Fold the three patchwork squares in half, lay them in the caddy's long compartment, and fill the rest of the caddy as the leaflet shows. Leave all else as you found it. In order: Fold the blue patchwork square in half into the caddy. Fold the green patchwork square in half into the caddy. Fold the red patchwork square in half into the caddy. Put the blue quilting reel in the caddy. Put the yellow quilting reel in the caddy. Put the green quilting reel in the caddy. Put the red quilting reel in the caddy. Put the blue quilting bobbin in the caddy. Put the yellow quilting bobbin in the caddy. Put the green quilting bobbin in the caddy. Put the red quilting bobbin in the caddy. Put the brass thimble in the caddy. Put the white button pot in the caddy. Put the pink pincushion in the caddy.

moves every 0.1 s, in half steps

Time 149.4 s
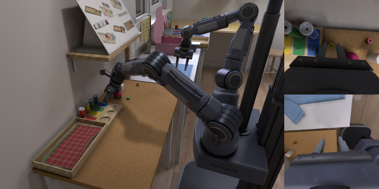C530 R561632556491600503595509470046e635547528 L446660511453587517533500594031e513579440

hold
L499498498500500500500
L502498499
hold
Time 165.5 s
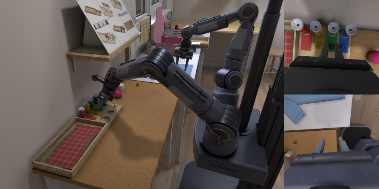C530 R561632556491600503595509470046e635547528 L441655485453587515531500595020e513569421

L501508497
L502508499
L500506500
hold
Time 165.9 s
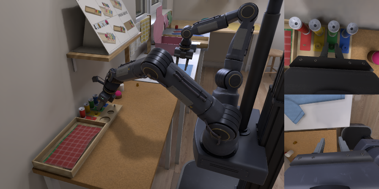C530 R561632556491600503595509470046e635547528 L441656485453587515531500595020e513570422

hold
hold
hold
L501498497498500501510
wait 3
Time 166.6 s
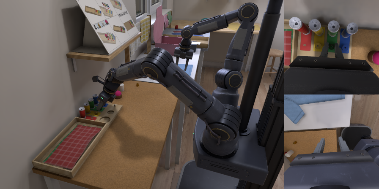C530 R561632556491600503595509470046e635546528 L441656485452587514531501595020e513570422

hold
hold
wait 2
L505492497
L511484496
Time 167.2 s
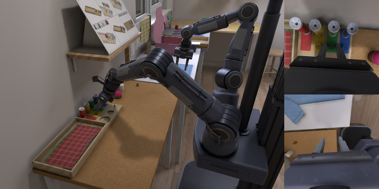C530 R561632556491600503595509470046e635547528 L441656485452587514531501595030e513569422

L517476493
L519474494
L519474501
L521478514501502502500
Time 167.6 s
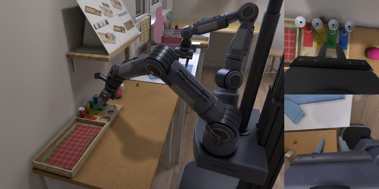C530 R561632556491600503595509470046e635547528 L445651484452587514531501595030e516566420

L521486530502504504500
L519494542502504504500
L516500550502504504500
L514500551502506504500
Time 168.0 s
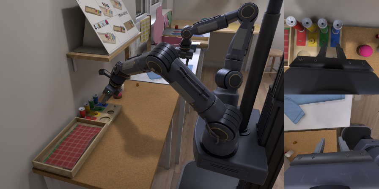C530 R561632556491600503595509470046e635546528 L448650493451585517534501594030e517566424

L514500551502506504500
L513500552502506504500
L508500553502506504500
L501502552501506502500
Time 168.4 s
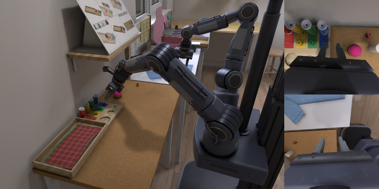C530 R561632556491600503595509470046e635547528 L451650504450584520538501593030e517568431

L494502551501506502500
L488502550501504502500
L486502549501504502500
L486500549503506501500
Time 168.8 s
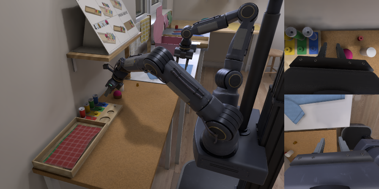C530 R561632556491600503595509470046e635547528 L448651514450584522541501591030e515574438

L488502550501506502500
L491502550501506502500
L499502553
L505502550500504500500
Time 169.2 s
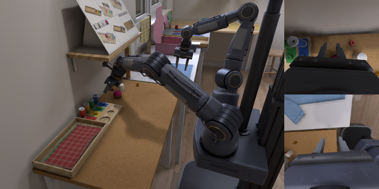C530 R561632556491600503595509470046e635547528 L446652525450583524544501590030e514582446

L512502551499504498500
L513502548499504498500
L515502549501504497500
L514504547501504497500
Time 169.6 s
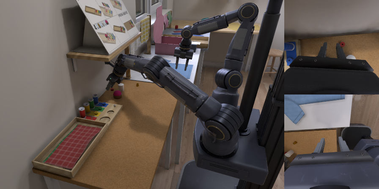C530 R561632556491600503595509470046e635547528 L449653536452584525547501588030e515589454

L512502539499502498500
L512502534499502498500
L508500527
L506500519500502500500
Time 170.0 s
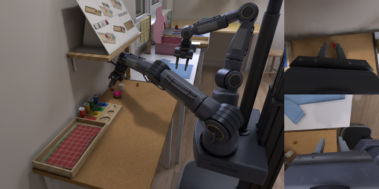C530 R561632556491600503595509470046e635547528 L451653544454585525548500588030e518596462

L503498510
hold
hold
hold
L500512500
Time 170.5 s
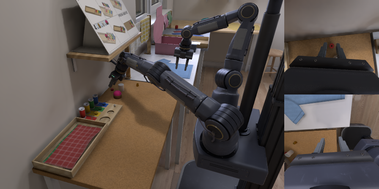C530 R561632556491600503595509470046e635547528 L451653545454585525549501587030e519598463

L498526501
L496532502
L496528500502502499500
L498518501
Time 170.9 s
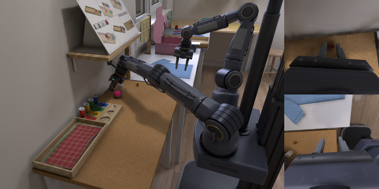C530 R561632556491600503595509470046e635547528 L450659546454585525549500587030e518602465

hold
hold
L503498496
hold
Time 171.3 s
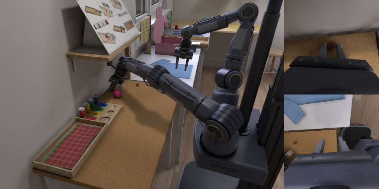C530 R561632556491600503595509470046e635547528 L450660546455585526550500587030e518602465

hold
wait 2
L501498497500500500497
hold
hold
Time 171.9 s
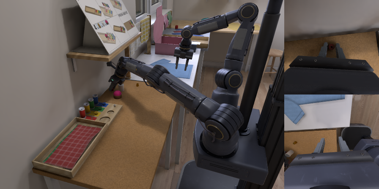C530 R561632556491600503595509470046e635547528 L450660546455585526550500587027e518602464

L501498497500500500497
hold
L502498499500500500497
hold
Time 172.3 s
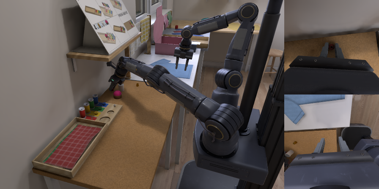C530 R561632556491600503595509470046e635547528 L450660546455585526550500587021e518603465

L503498496500500500497
L501498497
L501498497500500500497
hold
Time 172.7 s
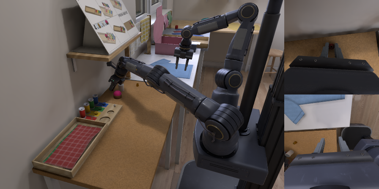C530 R561632556491600503595509470046e635547528 L450660546455586525550500587019e518603465

L501498497500500500497
hold
hold
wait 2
L503490496
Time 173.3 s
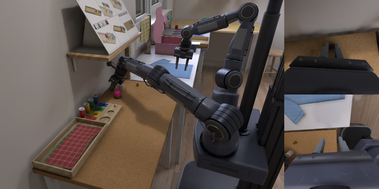C530 R561632556491600503595509470046e635547528 L450660546455586525550500587019e518603465

L502482495
L503472494
L502468492
L502466487
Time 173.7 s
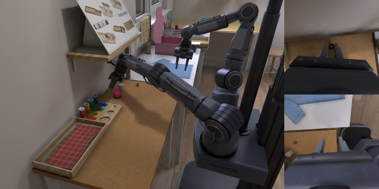C530 R561632556491600503595509470046e635547528 L450656546455585525550500587019e518600464

L500470479502498499500
L494476464502496499500
L491486450500496500500
L488492445500494500500
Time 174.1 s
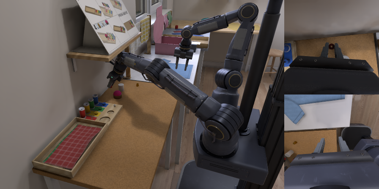C530 R561632556491600503595509470046e635547528 L449651538454585525547500588019e516592458

L488494440500494500500
L489496442500494500500
L488496440500494500500e486472453
L493496442500496500500
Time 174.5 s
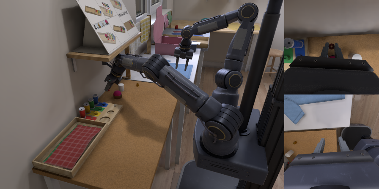C530 R561632556491600503595509470046e635547528 L447651528453585523544500590019e514584448

L498496442500496500500
L508496443500494500500
L517498443500492500500
L521498443500492500500
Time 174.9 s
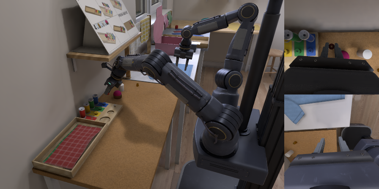C530 R561632556491600503595509470046e635547528 L448650515452585521539500592019e514577439

L523498442500494500500
L522498445500494500500
L519496444499494498500
L511496446499494498500
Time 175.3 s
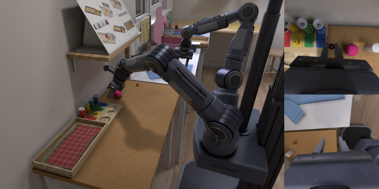C530 R561632556491600503595509470046e635547528 L452650503451585519536500593019e517569431

L502498444
L493500445500496500500
L484500442
L482498446
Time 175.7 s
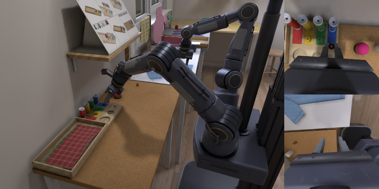C530 R561632556491600503595509470046e635547528 L451650494451585518533500594019e518565424

L478500444500498500500
L479500445
L480500447500498500500
L479498445
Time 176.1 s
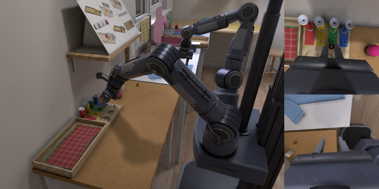C530 R561632556491600503595509470046e635547528 L446650482451585517532500595019e517564417

L479498445500498500500
L479498445500498500500
L480500447
L482500451500498500500
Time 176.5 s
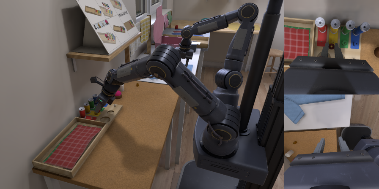C530 R561632556491600503595509470046e635547528 L442650471451585516531500595019e517564410

L483500457
L480500468
L479502478
L480504484
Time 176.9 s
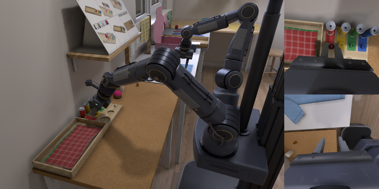C530 R561632556491600503595509470046e635547528 L437651464451585516531500595019e516564406

L483504489
L490502494
hold
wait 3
L500498500
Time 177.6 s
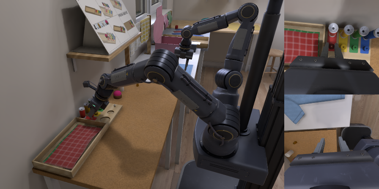C530 R561632556491600503595509470046e635547528 L435652463451585516531500595019e515566406

hold
hold
L503498501
hold
hold
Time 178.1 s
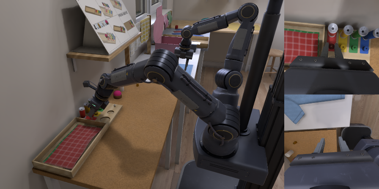C530 R561632556491600503595509470046e635547528 L435652464451585516531500595019e515566406

L501500497
L499504498
L498506501498500501500
L500508500
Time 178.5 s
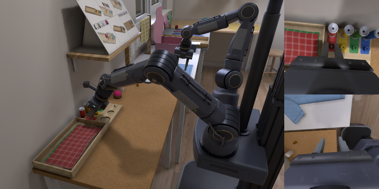C530 R561632556491600503595509470046e635547528 L435652463450585516531500595019e514566406

L502508499
L501510497
L502508499
L502508499
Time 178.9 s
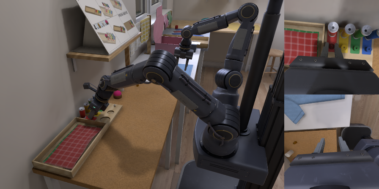C530 R561632556491600503595509470046e635547528 L434654464450585515531501595019e514567407

L502508499
L502508499
L502506499
hold
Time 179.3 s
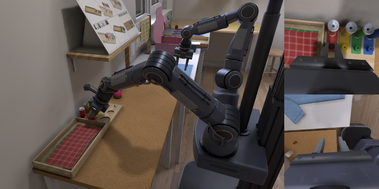C530 R561632556491600503595509470046e635547528 L435656464450585515531501595019e513567407

hold
L502500499500498500506
hold
L502500499500500500500
hold
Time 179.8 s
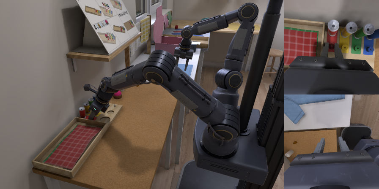C530 R561632556491600503595509470046e635547528 L435656464450585515530501595021e513567408

hold
hold
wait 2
L507488496
L515476494
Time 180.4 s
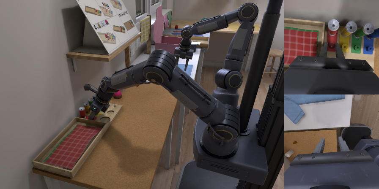C530 R561632556491600503595509470046e635547528 L435655463450585515530501595025e514567407

L525468495
L531468499
L537470514500502500500
L545480532500506500503
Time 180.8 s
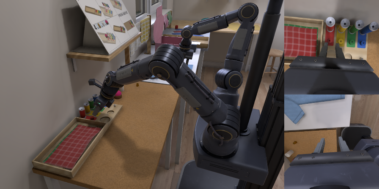C530 R561632556491600503595509470046e635547528 L442649465450585516531501595025e519562406

L549490548500506500500
L551494561502508499504
L552496565501508497500
L552496565499508498500
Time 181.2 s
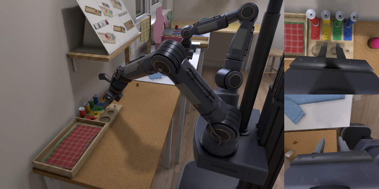C530 R561632556491600503595509470046e635547528 L452648477452586519536500593029e521560410

L553496564500508500500
L554496566500508500503
L552498565500508500500
L550496566500508500500
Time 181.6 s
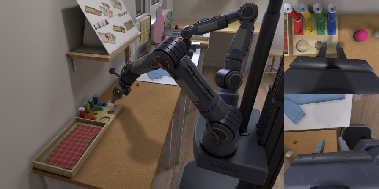C530 R561632556491600503595509470046e635547528 L463648491453586521542501591032e523559418

L546496568502508499500
L541498571502510499500
L539498575500510500500
L536498574499510498500
